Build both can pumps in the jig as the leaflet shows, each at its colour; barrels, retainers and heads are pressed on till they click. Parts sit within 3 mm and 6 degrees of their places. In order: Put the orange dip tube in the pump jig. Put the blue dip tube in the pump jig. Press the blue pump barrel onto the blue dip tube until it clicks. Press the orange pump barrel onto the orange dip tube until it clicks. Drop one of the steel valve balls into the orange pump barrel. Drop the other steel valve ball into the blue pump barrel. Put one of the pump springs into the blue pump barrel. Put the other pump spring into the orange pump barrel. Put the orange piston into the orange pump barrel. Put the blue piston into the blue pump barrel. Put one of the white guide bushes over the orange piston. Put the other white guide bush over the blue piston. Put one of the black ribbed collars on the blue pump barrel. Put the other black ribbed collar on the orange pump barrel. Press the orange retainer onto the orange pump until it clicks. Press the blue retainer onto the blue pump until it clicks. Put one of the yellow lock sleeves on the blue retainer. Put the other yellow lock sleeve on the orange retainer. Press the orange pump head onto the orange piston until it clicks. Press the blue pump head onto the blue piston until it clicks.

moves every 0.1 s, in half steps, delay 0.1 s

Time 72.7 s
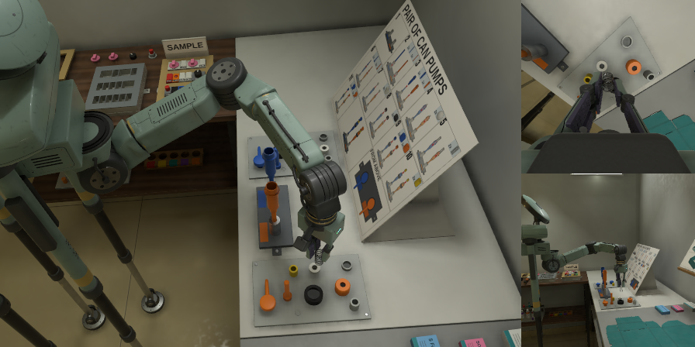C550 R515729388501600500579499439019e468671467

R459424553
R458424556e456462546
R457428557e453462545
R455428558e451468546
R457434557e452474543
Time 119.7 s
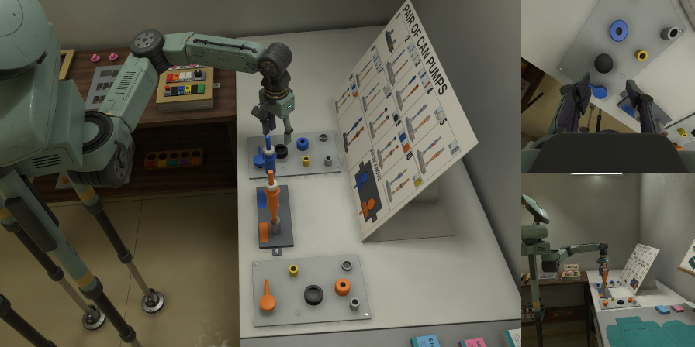C550 R496741486499600500568500427059e412689518

R503540514
R500516504
hold
hold
hold
R500522500
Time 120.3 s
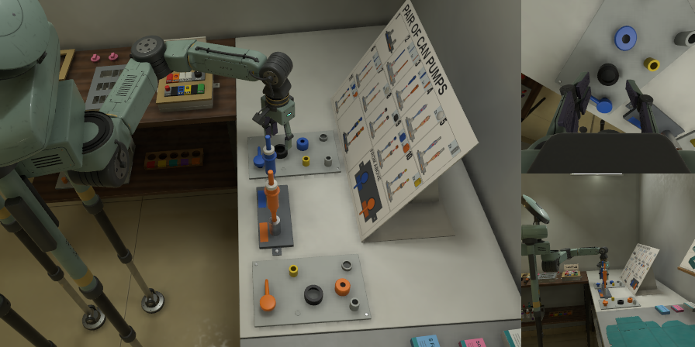C550 R496746488500600500567500426059e412692518

R500546500
R500554500
R502546499
R500526500
R500508500
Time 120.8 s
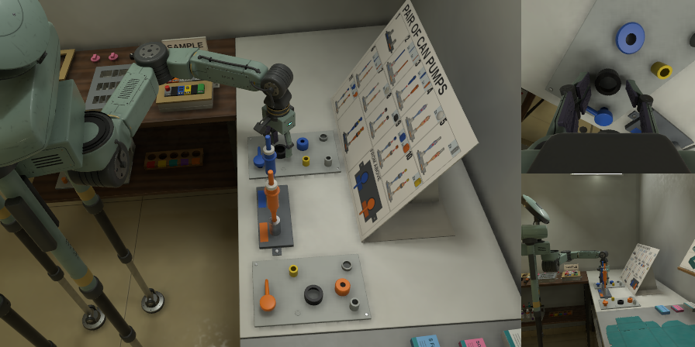C550 R497757488500600500567500426059e412698519

hold
hold
R500500500500500500476
hold
hold
hold
